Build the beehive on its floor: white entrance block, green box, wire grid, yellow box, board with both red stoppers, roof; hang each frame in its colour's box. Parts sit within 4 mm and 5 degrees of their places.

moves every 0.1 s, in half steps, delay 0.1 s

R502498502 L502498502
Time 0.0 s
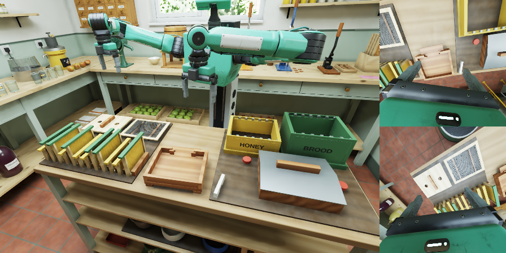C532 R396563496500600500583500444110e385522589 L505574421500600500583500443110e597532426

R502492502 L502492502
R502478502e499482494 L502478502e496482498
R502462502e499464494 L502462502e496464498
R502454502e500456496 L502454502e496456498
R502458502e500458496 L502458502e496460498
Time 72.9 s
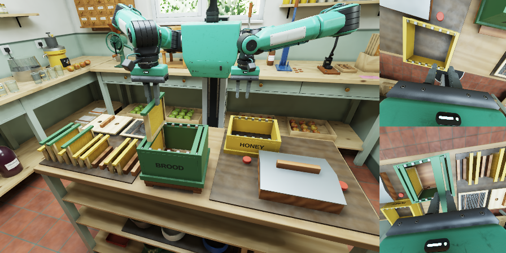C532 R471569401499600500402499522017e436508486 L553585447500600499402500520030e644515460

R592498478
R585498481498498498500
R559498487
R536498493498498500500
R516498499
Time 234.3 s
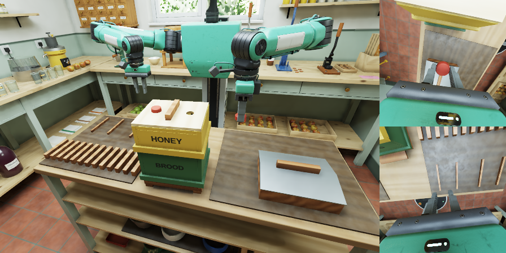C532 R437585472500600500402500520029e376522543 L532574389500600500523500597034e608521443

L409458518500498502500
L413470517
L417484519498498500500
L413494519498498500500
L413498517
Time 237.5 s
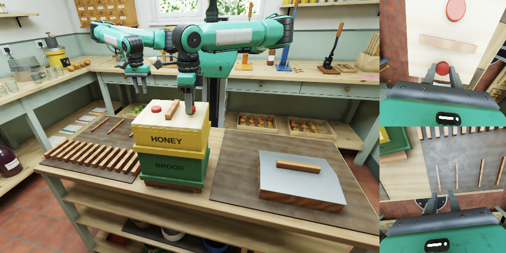C532 R437585472500600500402500520029e376522543 L496572395500600499520501598034e577521442

L504514502
hold
L504502502
hold
hold
L504498502
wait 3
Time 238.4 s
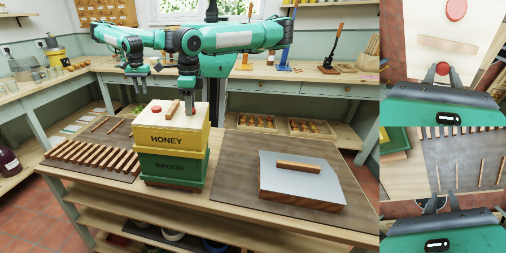C532 R437585472500600500402500520029e376522543 L496574395500600500520500598034e578522442

hold
hold
hold
hold
L502498502500500500514
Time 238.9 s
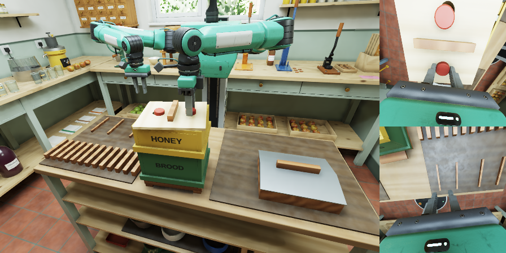C532 R437585472500600500402500520029e376522543 L497574395500600500520500598034e578522442

hold
hold
L502498504
L502496504
L504484502
L504472500
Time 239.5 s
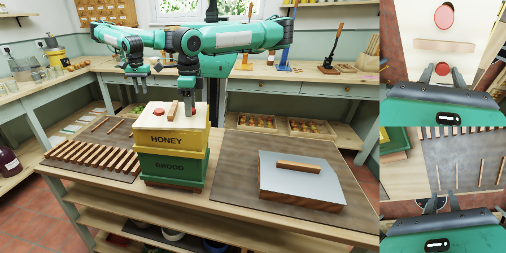C532 R437585472500600500402500520029e376522543 L496573395500600500520500598048e578521442

L504468502
L504470502
L504480502
L504490502
hold
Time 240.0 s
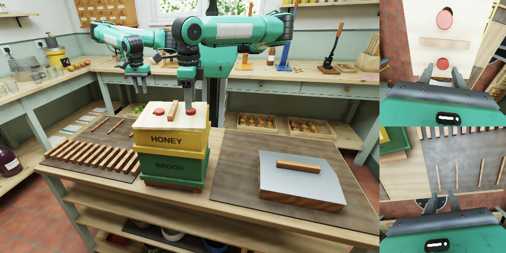C532 R437585472500600500402500520029e376522543 L497567395500600500520500598048e577519443

hold
hold
L490494503500500500504
L472492504
L444488507
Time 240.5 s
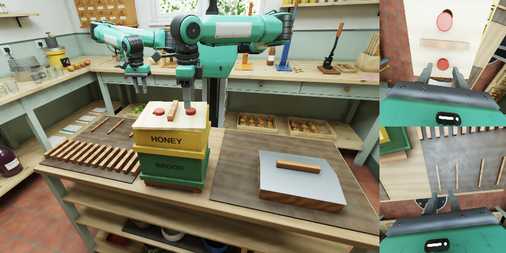C532 R437585472500600500402500520029e376522543 L494566395500600500520500598052e573518443

L424484506
L416480507
L418482507
L442486505
L468490505
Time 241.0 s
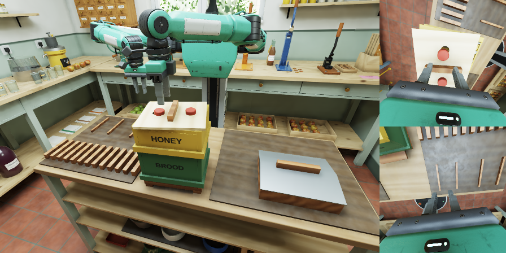C532 R436585472500600500402500520029e376522543 L472562396500600500520500598052e547519452

L490494503
L500498502
hold
hold
L502498504
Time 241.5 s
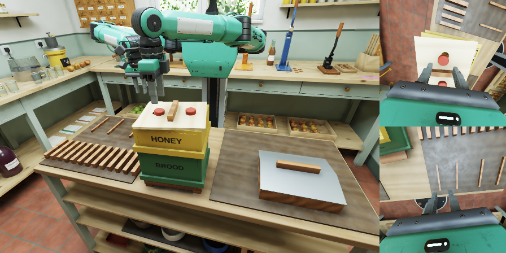C532 R437585472500600500402500520029e376522543 L470561396500600500520500598052e544519453

hold
L504500504
L504514504
L504530504
L504540504
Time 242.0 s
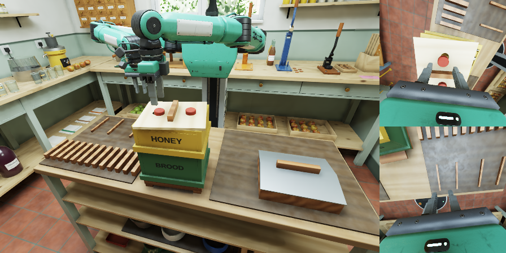C532 R437585472500600500402500520029e376522543 L470565396500600500520500598052e544521452

L504542504
L504534504
L504526506
L504514506
hold
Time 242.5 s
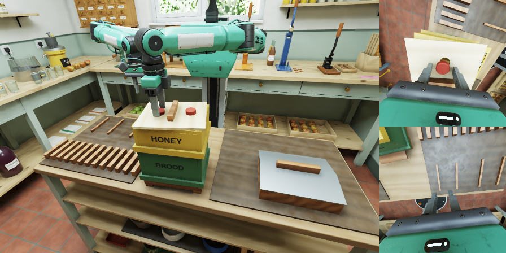C532 R437585472500600500402500520029e376522543 L470574396500600500520500598052e547525450

hold
L502498502500500502460
L502498502500500502460
L504498502500500500460
hold
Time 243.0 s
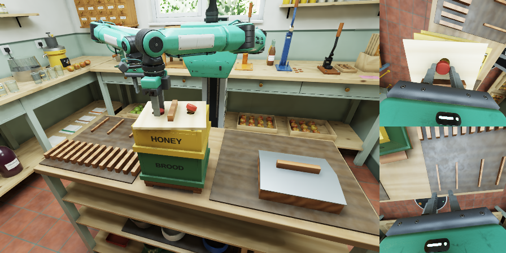C532 R437585472500600500402500520029e376522543 L470574396500600500520500598035e547525450

hold
hold
hold
hold
hold
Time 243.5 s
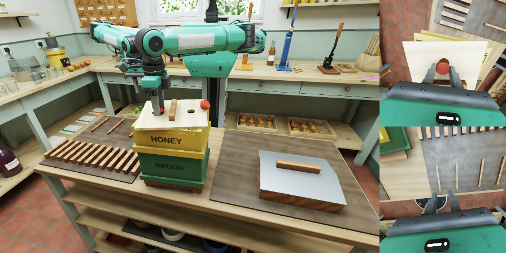C532 R437585472500600500402500520029e376522543 L470573396499600499520501598035e547525450

hold
hold
hold
hold
hold
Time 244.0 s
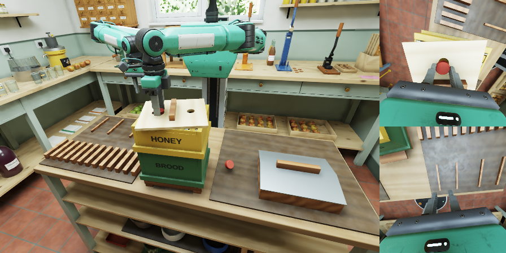C532 R437585472500600500402500520029e376522543 L470573396499600499520501598035e547525450

hold
hold
hold
hold
hold
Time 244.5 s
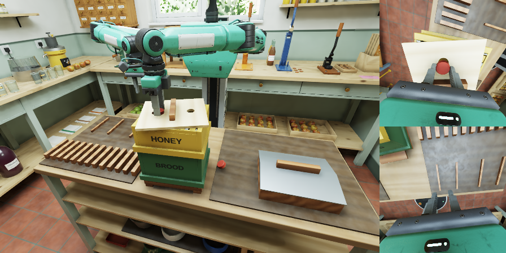C532 R437585472500600500402500520029e376522543 L470573396499600499520501598035e547525450

hold
hold
hold
hold
hold
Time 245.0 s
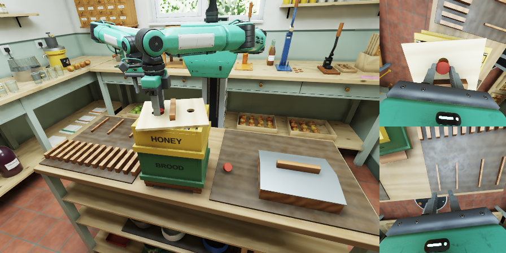C532 R437585472500600500402500520029e376522543 L470573396500600499520501598035e547525450

L504500504
hold
hold
hold
hold
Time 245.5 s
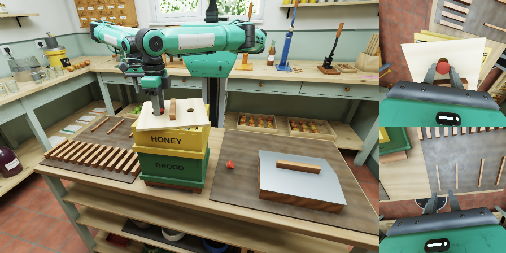C532 R437585472500600500402500520029e376522543 L470573396500600499520501598035e547525450

hold
hold
hold
hold
hold
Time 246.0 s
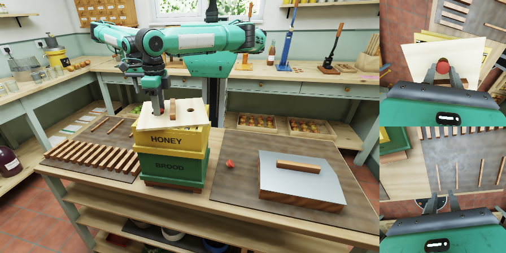C532 R437585472500600500402500520029e376522543 L470573396499600499520501598034e547525450

L504496504
L504490504
L504486504
L504482504
L504484504
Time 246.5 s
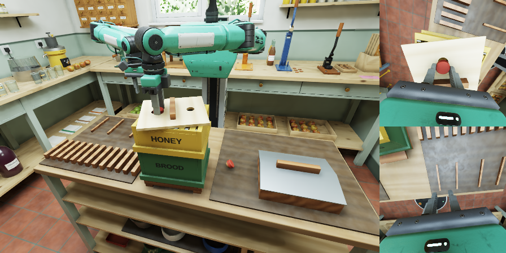C532 R437585472500600500402500520029e376522543 L470572396500600500520500598034e547524451

L504486504
L504490504
hold
hold
L502496504
